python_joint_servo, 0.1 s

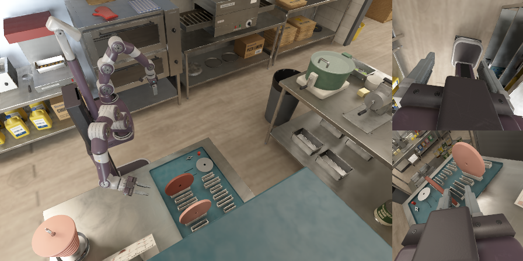R joints 117 30 37 91 -94 -70 39, 69 -630 228, 80 -49 -34, -58 -77 -25, 30. L joints 0 17 10 117 0 36 0, 396 186 229, 0 0 -100, 0 -100 0, 94. Torso joints 752. Base. Camera 35 -1292 1398, 30 60 -75, 89 -45 0
right.servo_j([2.046, 0.522, 0.644, 1.596, -1.634, -1.219, 0.673])
right.gripper.move(0.030)
left.servo_j([-0.004, 0.299, 0.179, 2.041, 0.000, 0.624, 0.004])
left.gripper.move(0.094)
torso.move(0.752)
base.move(0.000, 0.000, 0.000)

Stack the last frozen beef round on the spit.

right.servo_j([2.001, 0.544, 0.604, 1.552, -1.760, -1.199, 0.696])
